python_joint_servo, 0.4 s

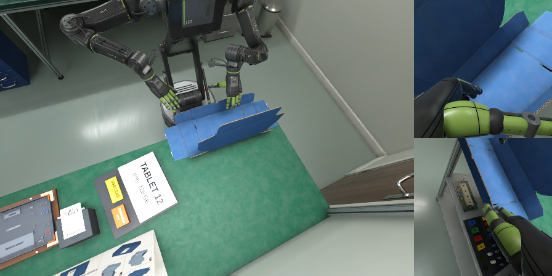R joints 8 81 -21 134 71 -59 7, 328 -274 905, -12 -9 -99, 75 64 -15, 30, tips 55 104 74, 27 143 97, 4 153 102, -18 145 98, -39 123 85. L joints 52 14 -50 109 32 -108 51, 459 27 950, -17 2 -99, -98 14 17, 96, tips 93 6 95, 21 -107 124, 4 -109 125, -13 -108 121, -32 -103 103. Torso joints 431. Base. Camera 918 -349 1740, -32 23 -92, 37 92 10
right.servo_j([0.138, 1.411, -0.368, 2.337, 1.244, -1.029, 0.124])
right.gripper.move(0.030)
right.move_thumb(0.055, 0.104, 0.074)
right.move_index(0.027, 0.143, 0.097)
right.move_middle(0.004, 0.153, 0.102)
right.move_ring(-0.018, 0.145, 0.098)
right.move_little(-0.039, 0.123, 0.085)
left.servo_j([0.906, 0.252, -0.879, 1.895, 0.565, -1.893, 0.894])
left.gripper.move(0.096)
left.move_thumb(0.093, 0.006, 0.095)
left.move_index(0.021, -0.107, 0.124)
left.move_middle(0.004, -0.109, 0.125)
left.move_ring(-0.013, -0.108, 0.121)
left.move_little(-0.032, -0.103, 0.103)
torso.move(0.431)
base.move(0.000, 0.000, 0.000)

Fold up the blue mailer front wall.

right.move_middle(0.004, 0.154, 0.102)
right.move_ring(-0.018, 0.145, 0.097)
right.move_little(-0.040, 0.123, 0.085)
left.servo_j([0.819, 0.279, -0.927, 1.866, 0.495, -1.778, 0.888])
left.move_thumb(0.067, 0.029, 0.103)
left.move_index(0.022, -0.106, 0.125)
left.move_middle(0.004, -0.107, 0.126)
left.move_ring(-0.013, -0.107, 0.122)
